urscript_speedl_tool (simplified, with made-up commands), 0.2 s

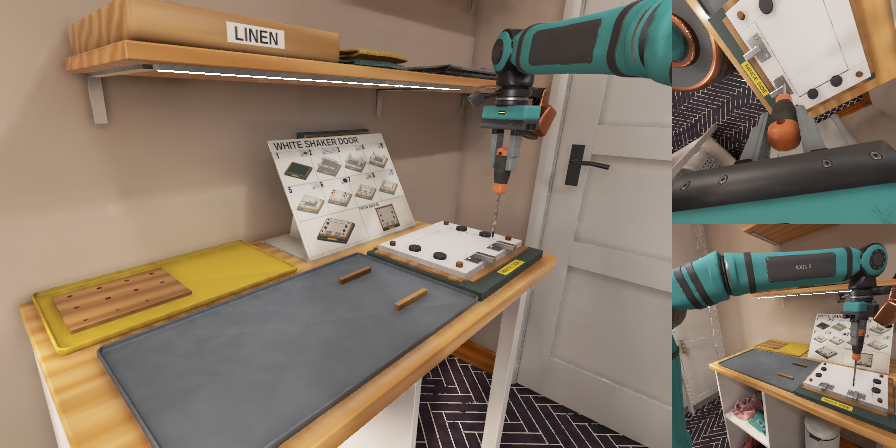R 365 121 841, -1 100 -1, -44 1 90, 31. Base. Camera 352, 0 30 95, 100 -1 0

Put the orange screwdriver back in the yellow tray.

speedl(in_tool([0.169, -0.008, 0.004, 0.26, 0.21, -1.85]), a=5)
rq_move(196)
set_base([0.000, 0.000, 0.00])
